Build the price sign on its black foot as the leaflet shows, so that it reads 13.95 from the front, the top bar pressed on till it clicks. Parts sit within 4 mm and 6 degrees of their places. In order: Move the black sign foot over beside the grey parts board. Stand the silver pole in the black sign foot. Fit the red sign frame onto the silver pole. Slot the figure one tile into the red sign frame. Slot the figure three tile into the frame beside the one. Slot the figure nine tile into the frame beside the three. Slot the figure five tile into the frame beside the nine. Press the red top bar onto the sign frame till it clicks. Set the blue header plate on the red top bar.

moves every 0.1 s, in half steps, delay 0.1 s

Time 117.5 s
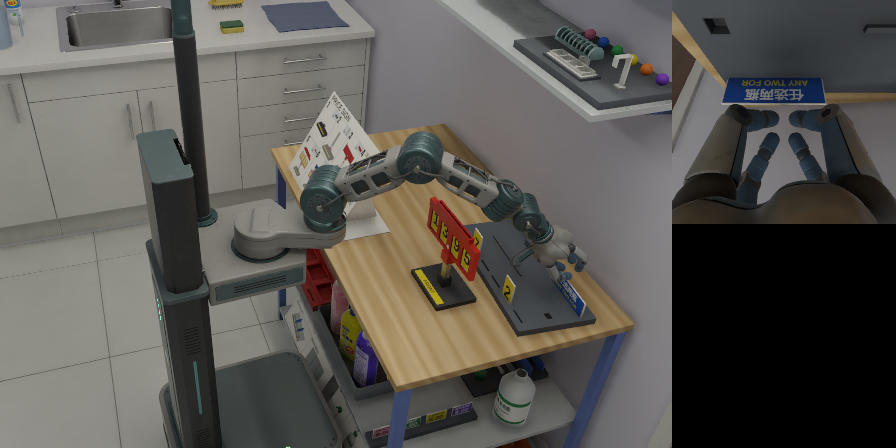C538 R664793595563576516534454582026t500478658i522500657m500522657r478500657e558714594

hold
R500504500500500504500
R502508501498500510500
R504512501496500516500
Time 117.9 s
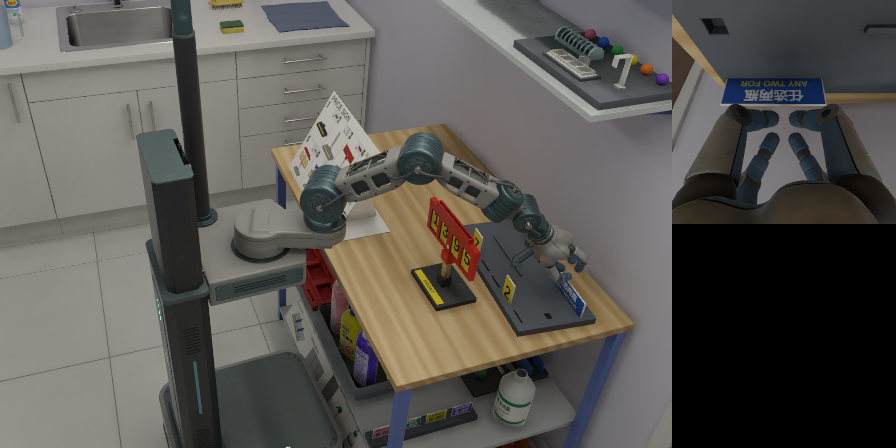C538 R664793596563576516534454582026t500478658i522500657m500522657r478500657e558714594

R504516501495498519500
R504520500493500523500
R504520501493500523500
R501524503496500518500
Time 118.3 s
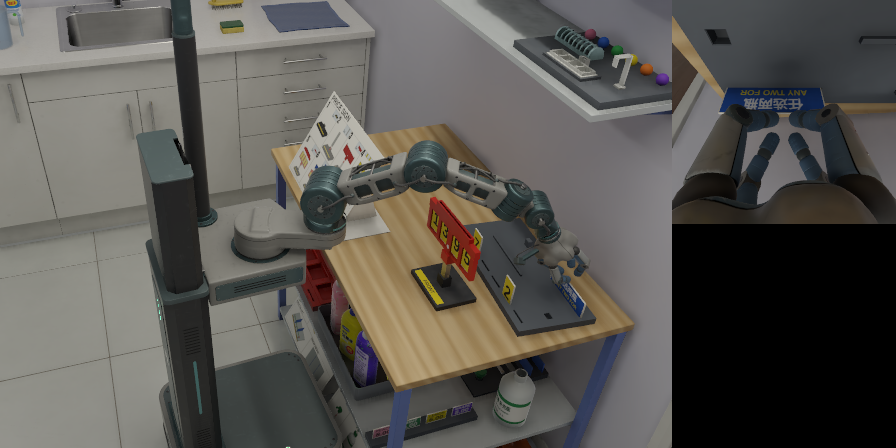C538 R664796596551585514540462584026t500478658i522500657m500522657r478500657e562721595

R502530501498500512500
R502532501
R500530500499500502500
R500518500
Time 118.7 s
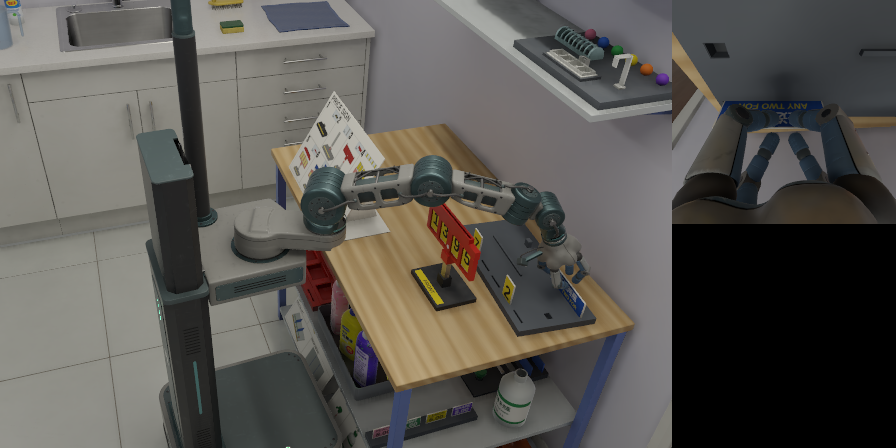C538 R664802596543590512543468584026t500478658i522500657m500522657r478500657e566730595

hold
hold
Rt500505500i496500500m500496500r505500500
hold
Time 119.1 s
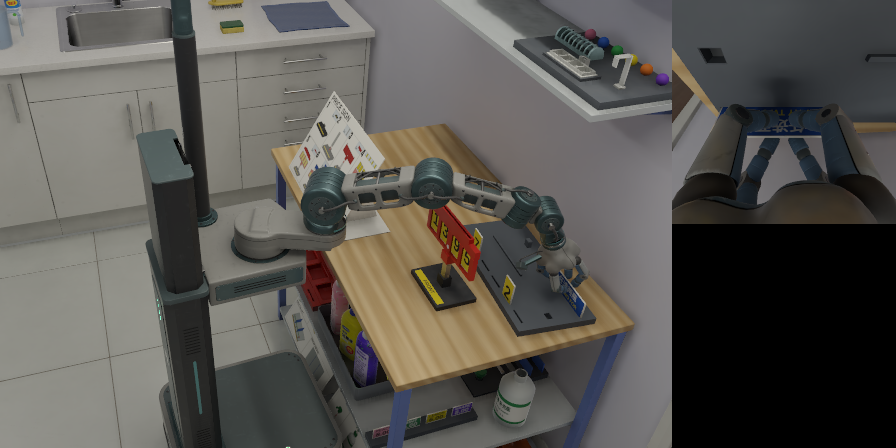C538 R664805596543590512543469585025t500478658i522500657m500522657r478500657e567731595

Rt500506500i495500500m500495500r505500500
Rt500506500i495500500m500495500r505500500
Rt500506500i495500500m500495500r505500500
Rt500500499i495500500m500499500r501500500
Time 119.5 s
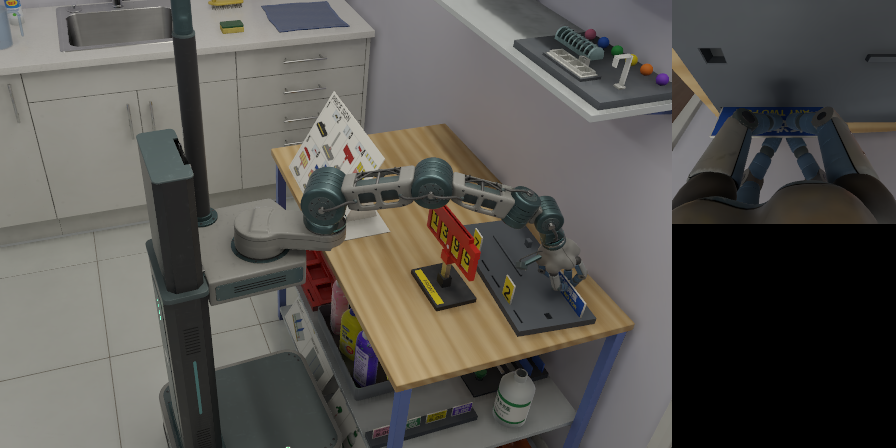C538 R664805596543590512543469585014t500484658i517500657m500517658r483500658e567731595

Ri495500500m500500499r500500499
Rt500506497i497500498m500494497r506500497
R500498500t500508498i494500497m500492497r509500496
R502488501i495500496
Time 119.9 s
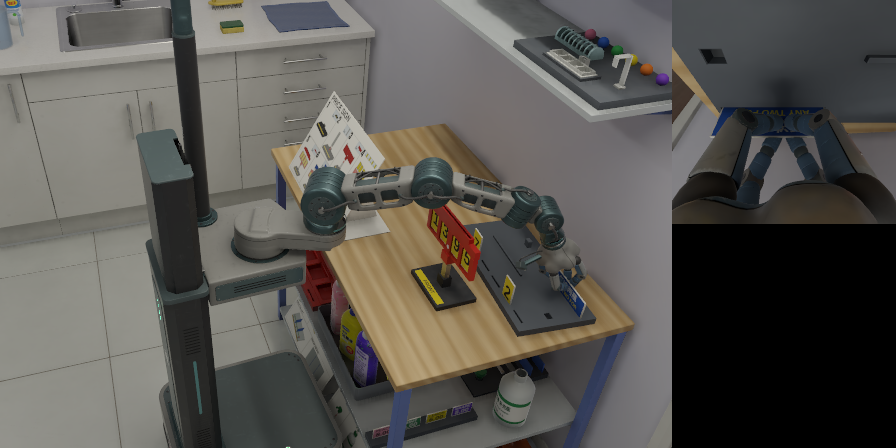C538 R664805596542590512543469585012t500486657i515500658m500517658r483500658e567731595

R502476501i495500497m500492497
R502468501
R500470500
R500482500
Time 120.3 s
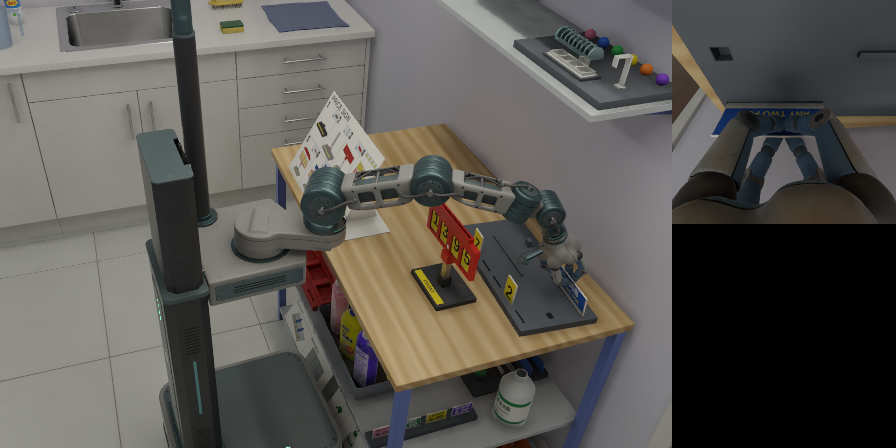C538 R664800596543590511543469585008t500488658i513500656m500515657r485500657e566729595

Rt500504498i498500499m500496498r505500498
Rm500497498
R500500500
R499496502t500505497i496500498m500495497r507500497
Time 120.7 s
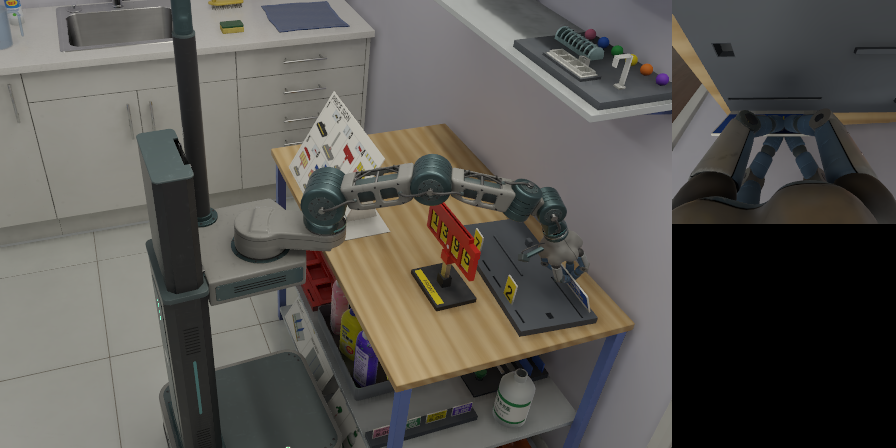C538 R664798596543590512543469585008t500488658i513500656m500515657r485500657e566728595

R499482502499500497500t500508496i492500496m500490495r511500495
R497464503495500496500t500509495i490500495m500488494r513500493
R492438505492500493500
R488416508489500489500i491500496
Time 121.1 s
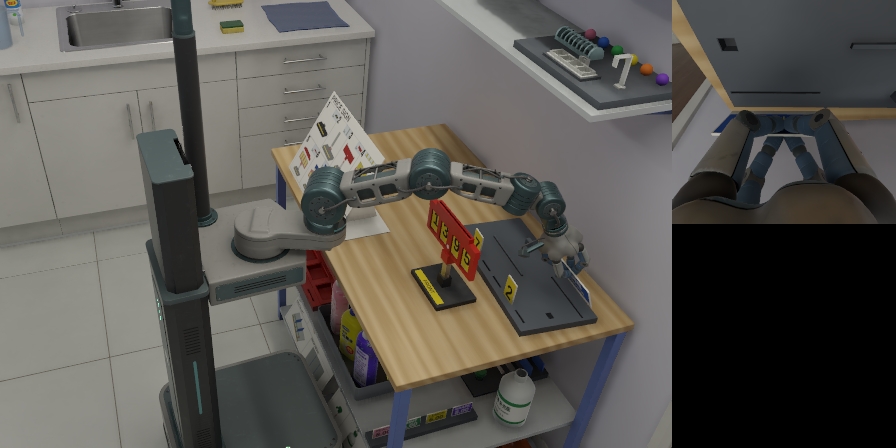C538 R664793596545589510542469585006t500488657i513500656m500514656r486500657e565725596

R481404512487500489500t500509495i490500495m501489494r513500493
R472400513489500489500t500511494i489500494m501487493r514500492
R458404514489500494500t500512493i487500493m501485492r516500491
R446410512491500496500m501484492r517500491
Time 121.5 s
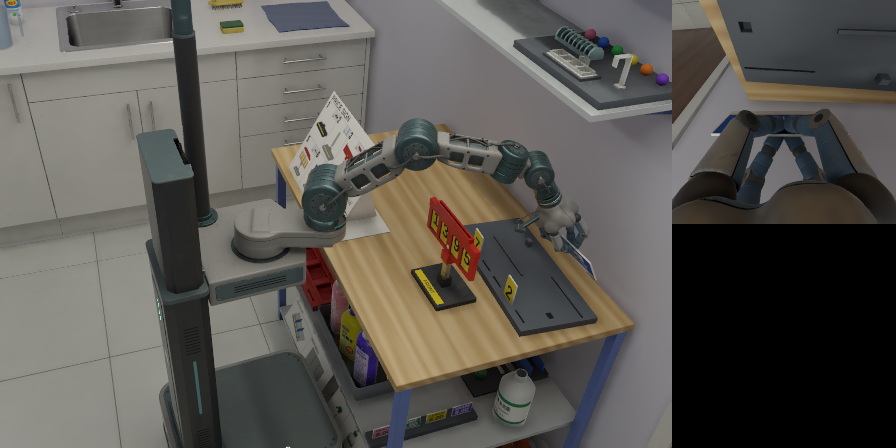C538 R659773599552585503540473588006t500489657i512500656m500513656r487500657e556709602

R432420515493498502500m501485492
R422430515494498504500t500512493m501485492
R412442512495498507500
R406450511496498509500m501485491
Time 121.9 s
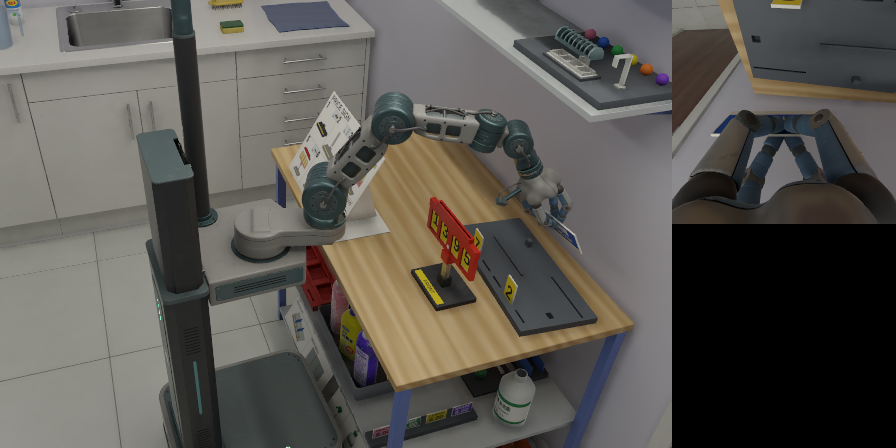C538 R644757601552585499539477589005t500489657i512500656m500513656r487500657e541696607

R402458510497498514500m501485491e427466524
R402466510496498516500m501485491e429472523
R399472513497498518500m501485492
R398476511499498519500m502485492
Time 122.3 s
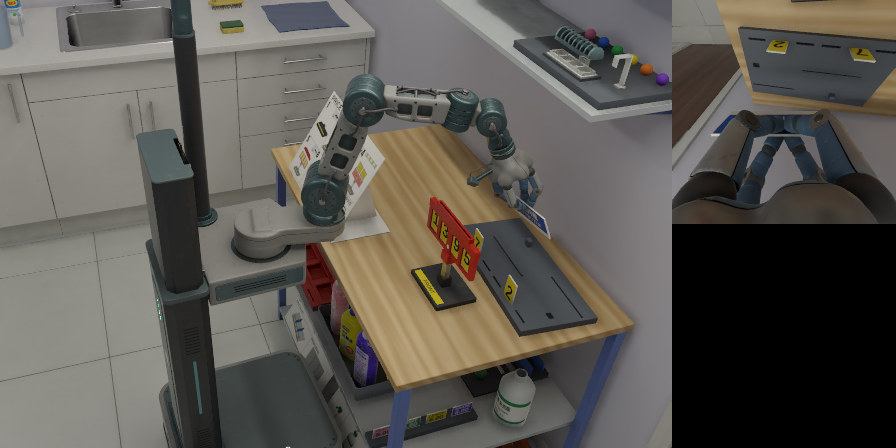C538 R623748604545589498539482590005t500489657i512500656m500513656r487500657e524687612

R397480508500500523500m502485492
R398484509500500528500t500513493m502485492
R403488508501498532500m502485492
R412492507503498537500i488500494m502485492
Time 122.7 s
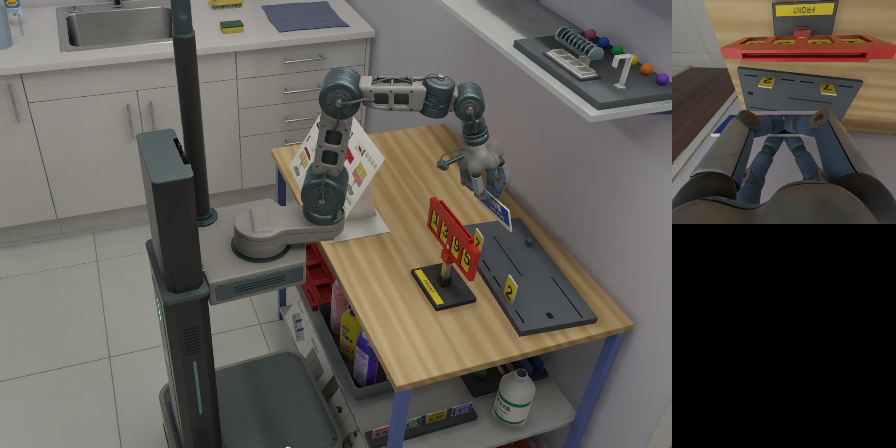C538 R601744606531595498541489591005t500489657i512500656m500513656r487500657e511684614

R430496505503498537500m502485492
R447502504502500535500m502485492
R467506502502500529500m502485491
R482506502501500520500t501513492m502485491
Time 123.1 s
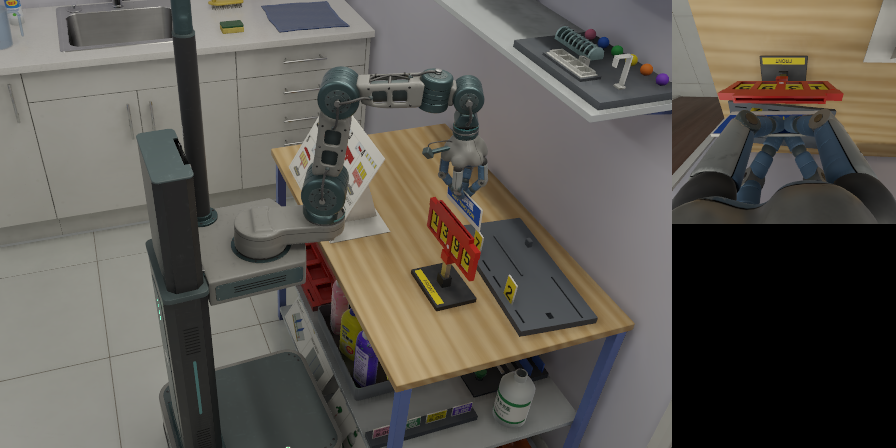C538 R587744607507600500542497591005t500489657i512500656m500513656r487500657e510684614

R494504500500500511500t501513492m502485491
R498502499t501510495i493500497m502490495r511500494
Rm502490495
Rm502490495
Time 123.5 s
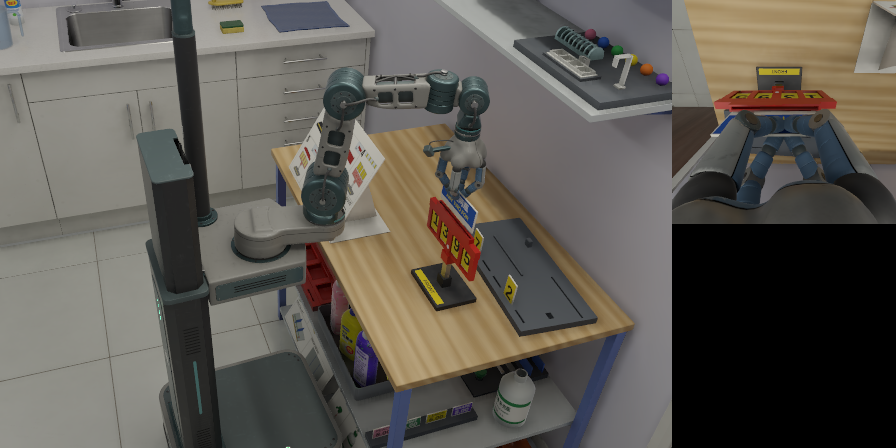C538 R585745607501600500542500591006t500489657i513500656m500513656r487500657e513685613

Rt501510494m502490494
R499506497t501510494m502490494
R497514492501502498500t501510494m503490494
R498518493m503490494
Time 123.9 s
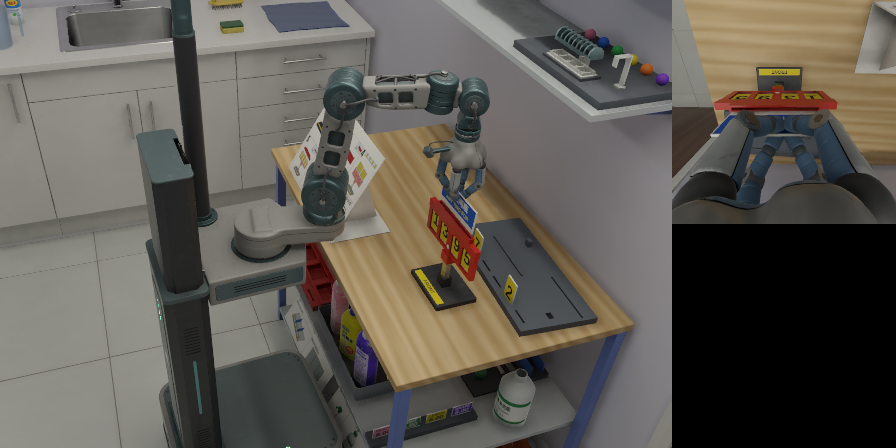C538 R585746607501600500542500591006t500489657i513500656m500513656r487500657e513685613

R499518497500502500500m503490494
R500520500m503490495
R499522502m503490495
Rm503490495
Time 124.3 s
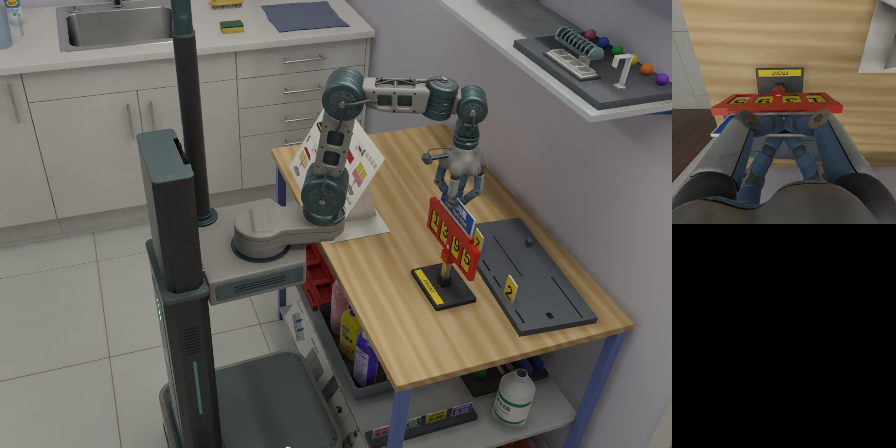C538 R585750606501600500543500590006t500489657i513500656m500513656r487500657e512685613

R500504500m503490495
R500502500i492500496m503489494r512500494
Rm503489494
Rt501511494i491500495m503488494
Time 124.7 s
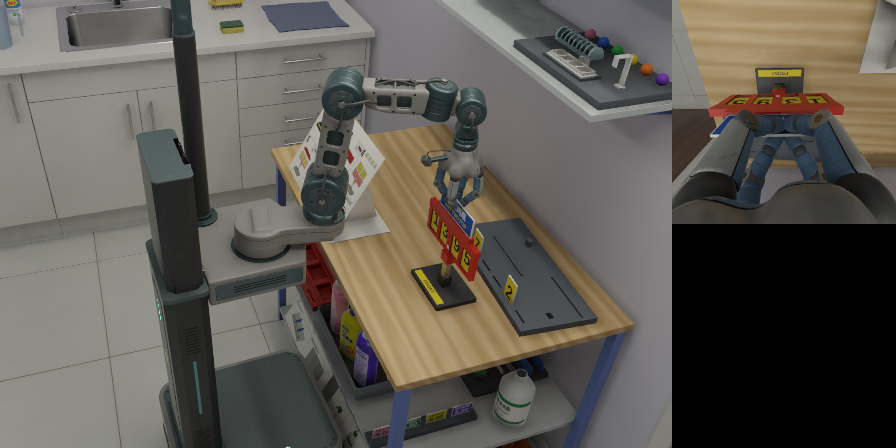C538 R585751606501600500543500590006t500489656i513500656m500513656r487500657e512685613

Rt500505497i496500498m501495497r506500497
Rt500499500i501500500m500501500r499500500
Rt500497500i503500500m500503500r497500500
Rt500496500i505500500m500504500r496500500
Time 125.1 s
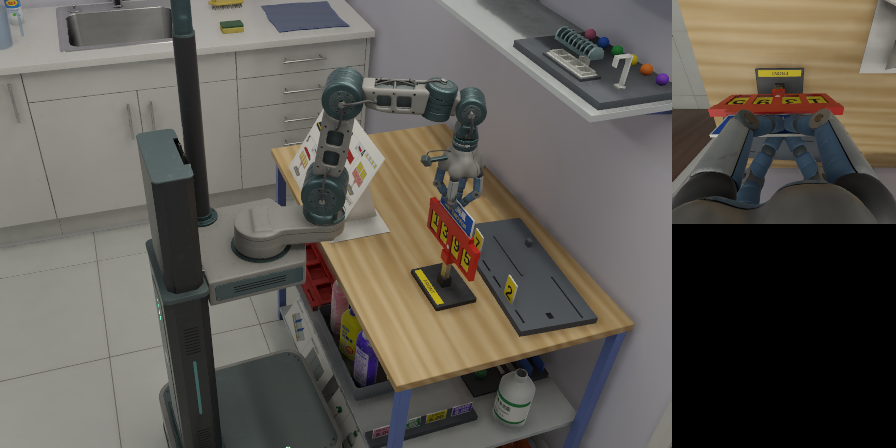C538 R585751606501600500543500590008t500487657i513500656m500515656r485500657e512685613

hold
Rt500498500r498500500
Rt500498500
Rt500496501i503500501m500502501r497500501
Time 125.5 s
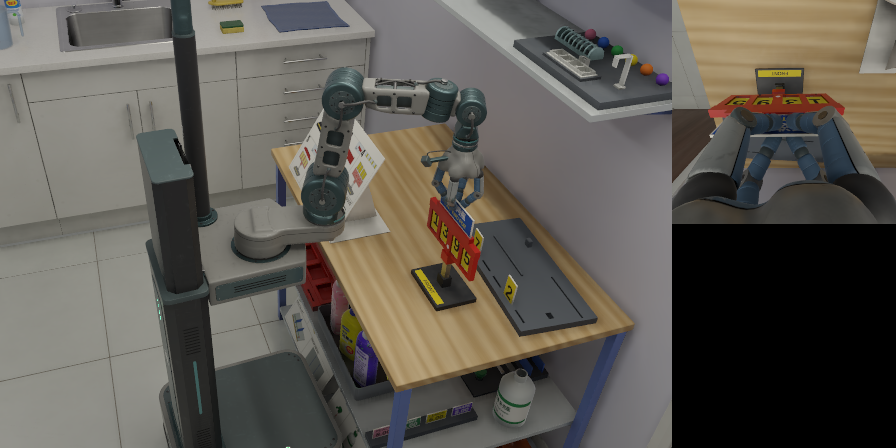C538 R585751606501600500543500590015t500484657i518500656m500518656r482500657e512685613

R500490500t500484501i515500501m500514501r485500501
R500474500t500479501i521500501m500521501r479500501
R500456500501500498500t500483500r483500500
R496442500499500497500
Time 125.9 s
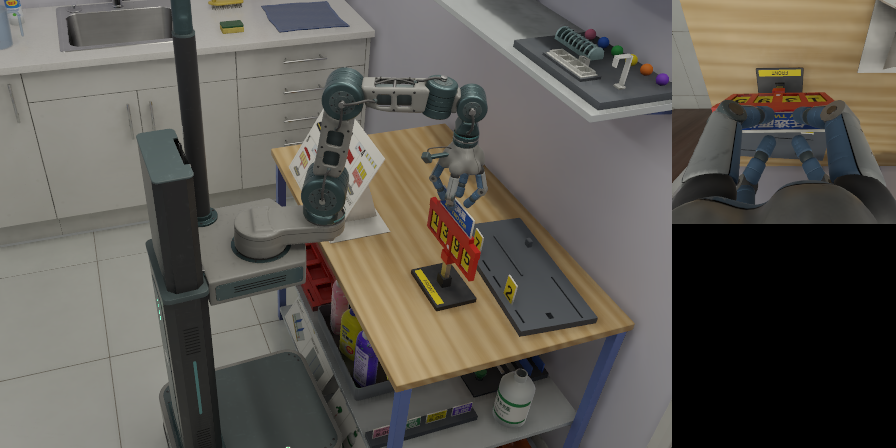C538 R585747606501600500543499590048t500466658i533500658m500533658r467500658e512685613

R490436498498500493500e480498467
R482438502500500489500e464496442
R476440495501500485500e456498453
R472436500500500483500e450500475
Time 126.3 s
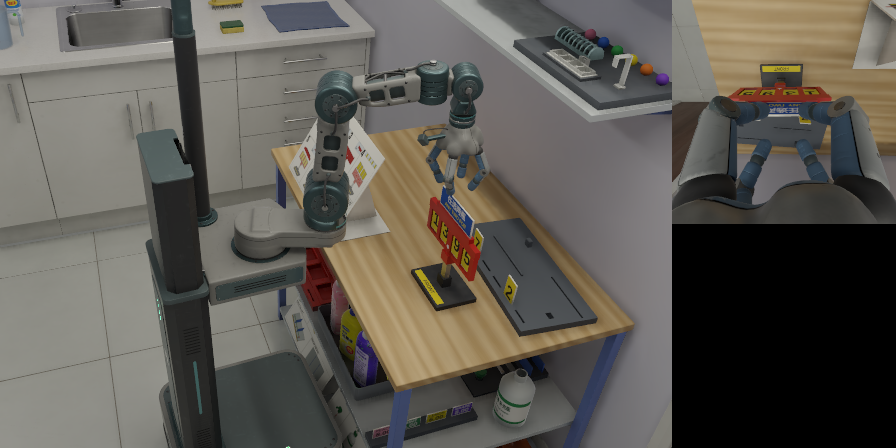C538 R582734605508600500543497590059t500461658i539500658m500539658r461500658e508684608

R470432506499500480500
R473440503500500483500
R480458501500500487500
R491478501
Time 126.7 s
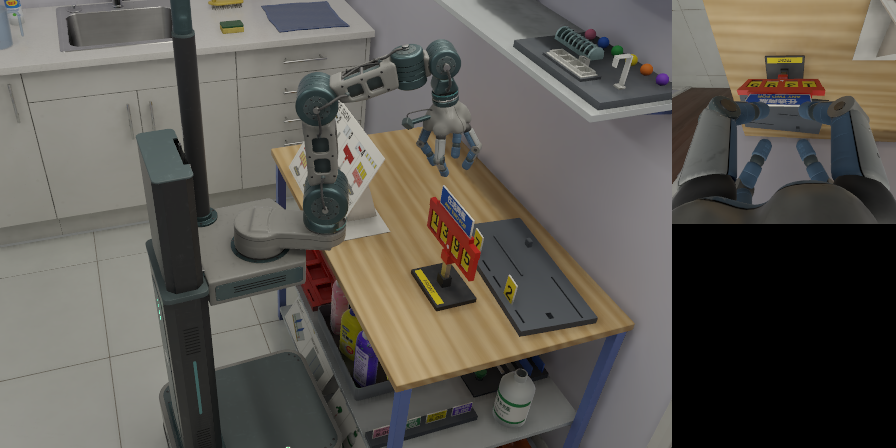C538 R577721606521598499542491590059t500461658i539500658m500539658r461500658e497684605

hold
hold
R501500498
hold
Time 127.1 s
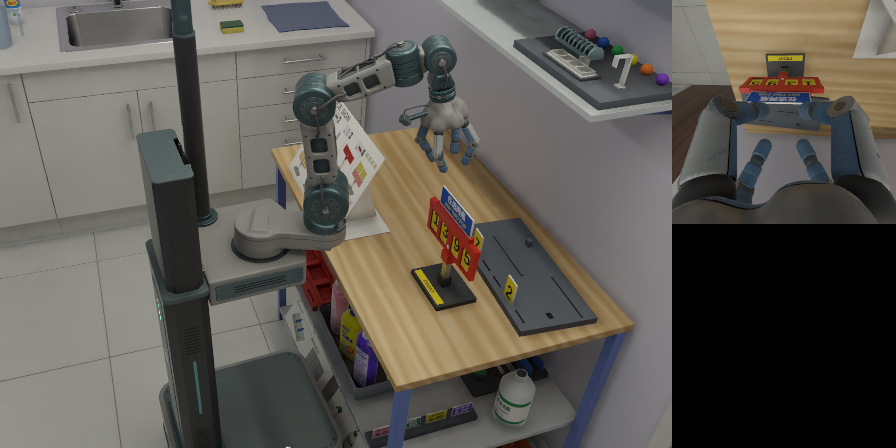C538 R576719606522597499542491590059t500461658i539500658m500539658r461500658e496685605

hold
hold
hold
hold
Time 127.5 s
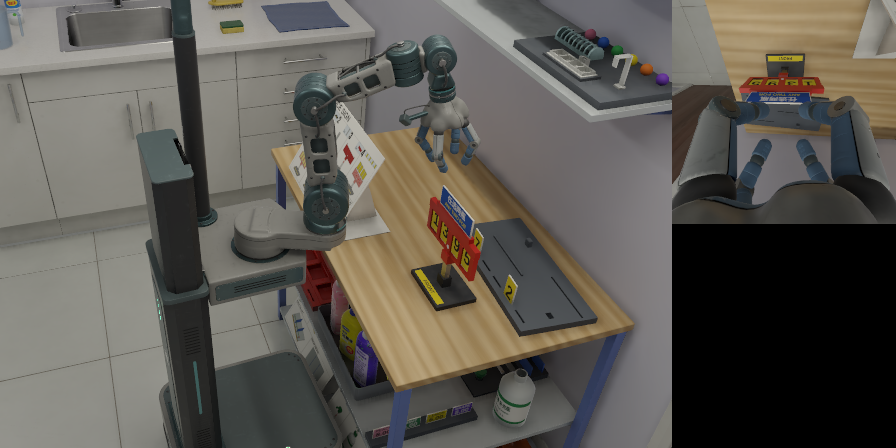C538 R576719606522598499542491590059t500461658i539500658m500539658r461500658e496685605

hold
hold
hold
hold
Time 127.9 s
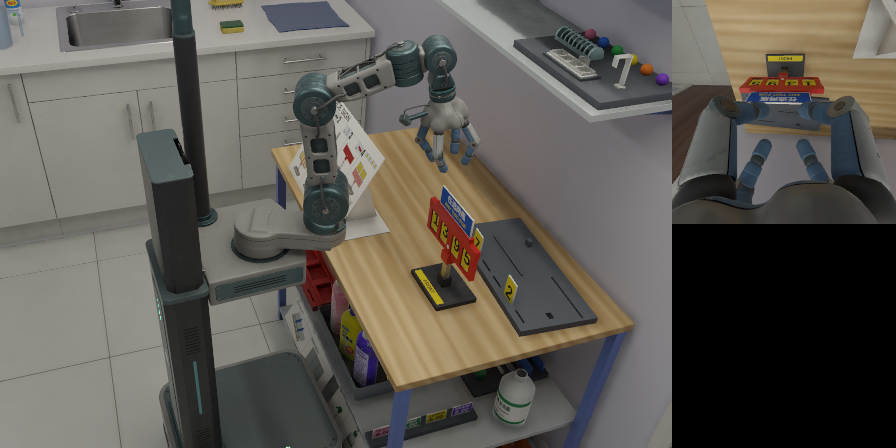C538 R576719606522598499542491590059t500461658i539500658m500539658r461500658e496685605

done
